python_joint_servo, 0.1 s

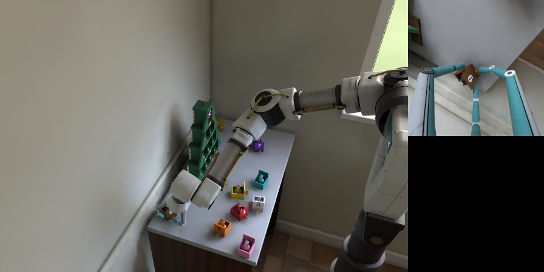R joints 69 6 -110 73 53 -72 -3, 648 14 806, 31 -21 -93, 10 98 -19, 48, tips 0 -38 199, 13 7 200, -33 19 200. Torso joints 481. Base. Camera 210 758 1912, 29 -71 -64, -93 -37 -1
arm.servo_j([1.206, 0.102, -1.927, 1.269, 0.917, -1.257, -0.054])
arm.gripper.move(0.048)
arm.move_thumb(0.000, -0.038, 0.199)
arm.move_index(0.013, 0.007, 0.200)
arm.move_middle(-0.033, 0.019, 0.200)
torso.move(0.481)
base.move(0.000, 0.000, 0.000)

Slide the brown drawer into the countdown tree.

arm.servo_j([1.206, 0.103, -1.927, 1.271, 0.916, -1.257, -0.053])
arm.gripper.move(0.031)
arm.move_thumb(0.000, -0.027, 0.199)
arm.move_middle(-0.019, 0.012, 0.200)
